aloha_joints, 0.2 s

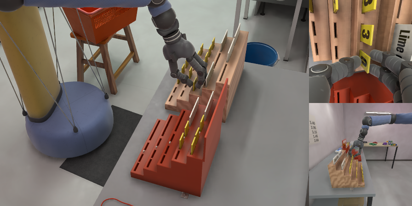R joints 104 65 -113 95 -62 -9 129, 837 -574 134, 37 -7 -93, 91 -17 38, 14, tips 0 -10 176, 15 26 178, -15 26 178. Torso joints 731. Base. Camera 937 -1644 1054, -16 71 -69, 98 18 -4
[1.819, 1.136, -1.980, 1.658, -1.086, -0.157, 2.253, 0.09, 0.000, -0.010, 0.176, 0.015, 0.026, 0.178, -0.015, 0.026, 0.178, 0.731, 0.000, 0.000, 0.000]

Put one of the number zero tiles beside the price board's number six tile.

[1.818, 1.135, -1.979, 1.658, -1.085, -0.158, 2.253, 0.06, 0.000, -0.005, 0.172, 0.015, 0.024, 0.178, -0.015, 0.024, 0.178, 0.731, 0.000, 0.000, 0.000]
